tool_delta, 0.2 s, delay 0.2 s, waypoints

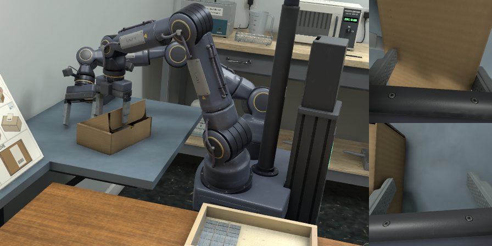R -301 577 1539, 0 83 -56, -89 26 37, 100. L -184 523 1472, 0 100 0, 85 0 -52, 92. Base. Camera 617, 3 34 94, 100 -9 0

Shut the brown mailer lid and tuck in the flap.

R500501500500500500500 L500505511493499500511 B500500500
